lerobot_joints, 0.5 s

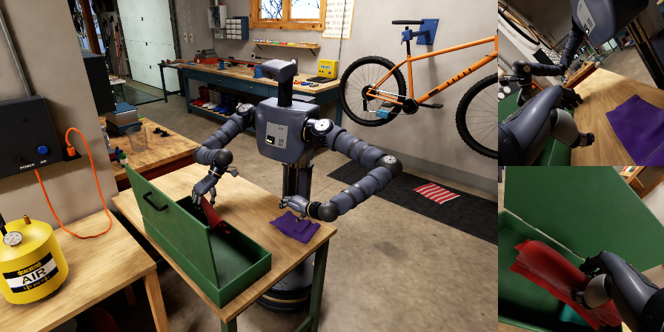R joints 64 12 -61 94 23 -103 70, 599 -23 202, 5 -1 -100, 97 -23 5, 29, tips 16 25 124, 21 70 125, 4 69 125, -13 66 122, -27 66 109. L joints 60 77 -80 102 -30 72 78, 369 251 161, -12 -49 -86, 20 84 -51, 64, tips 15 -7 124, 21 -86 125, 4 -86 125, -12 -87 122, -28 -89 109. Torso joints 717. Base. Camera 1276 765 926, -69 -56 -46, -62 78 -2
{"right_j1.pos": 63.7, "right_j2.pos": 12.1, "right_j3.pos": -60.9, "right_j4.pos": 93.9, "right_j5.pos": 22.9, "right_j6.pos": -102.8, "right_j7.pos": 70.3, "right_grip.pos": 31, "right_thumb_x.pos": 16.3, "right_thumb_y.pos": 25.2, "right_thumb_z.pos": 124.0, "right_index_x.pos": 21.0, "right_index_y.pos": 70.3, "right_index_z.pos": 125.5, "right_middle_x.pos": 3.6, "right_middle_y.pos": 68.7, "right_middle_z.pos": 124.7, "right_ring_x.pos": -13.1, "right_ring_y.pos": 66.5, "right_ring_z.pos": 122.0, "right_little_x.pos": -27.4, "right_little_y.pos": 65.8, "right_little_z.pos": 109.5, "left_j1.pos": 59.7, "left_j2.pos": 77.0, "left_j3.pos": -79.6, "left_j4.pos": 101.8, "left_j5.pos": -29.6, "left_j6.pos": 72.2, "left_j7.pos": 78.1, "left_grip.pos": 66, "left_thumb_x.pos": 14.6, "left_thumb_y.pos": -7.5, "left_thumb_z.pos": 124.4, "left_index_x.pos": 21.2, "left_index_y.pos": -86.4, "left_index_z.pos": 125.4, "left_middle_x.pos": 4.1, "left_middle_y.pos": -86.0, "left_middle_z.pos": 125.2, "left_ring_x.pos": -12.2, "left_ring_y.pos": -86.9, "left_ring_z.pos": 122.0, "left_little_x.pos": -27.9, "left_little_y.pos": -89.3, "left_little_z.pos": 109.2, "t1.pos": 716.6, "forward.pos": 0.0, "left.pos": 0.0, "turn_left.pos": 0.0}

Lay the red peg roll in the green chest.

{"right_j1.pos": 63.7, "right_j2.pos": 12.2, "right_j3.pos": -60.9, "right_j4.pos": 93.9, "right_j5.pos": 22.9, "right_j6.pos": -102.8, "right_j7.pos": 70.3, "right_grip.pos": 15, "right_thumb_x.pos": 16.7, "right_thumb_y.pos": 43.2, "right_thumb_z.pos": 118.8, "right_index_x.pos": 20.7, "right_index_y.pos": 58.7, "right_index_z.pos": 122.6, "right_middle_x.pos": 3.8, "right_middle_y.pos": 64.6, "right_middle_z.pos": 123.4, "right_ring_x.pos": -12.6, "right_ring_y.pos": 64.6, "right_ring_z.pos": 122.0, "right_little_x.pos": -27.4, "right_little_y.pos": 65.9, "right_little_z.pos": 109.4, "left_j1.pos": 59.7, "left_j2.pos": 77.0, "left_j3.pos": -79.6, "left_j4.pos": 101.8, "left_j5.pos": -29.6, "left_j6.pos": 72.2, "left_j7.pos": 78.1, "left_grip.pos": 67, "left_thumb_x.pos": 14.7, "left_thumb_y.pos": -7.9, "left_thumb_z.pos": 124.4, "left_index_x.pos": 21.2, "left_index_y.pos": -85.8, "left_index_z.pos": 125.4, "left_middle_x.pos": 4.1, "left_middle_y.pos": -86.2, "left_middle_z.pos": 125.2, "left_ring_x.pos": -12.1, "left_ring_y.pos": -86.3, "left_ring_z.pos": 122.0, "left_little_x.pos": -27.9, "left_little_y.pos": -89.5, "left_little_z.pos": 109.4, "t1.pos": 716.6, "forward.pos": 0.0, "left.pos": 0.0, "turn_left.pos": 2.1}
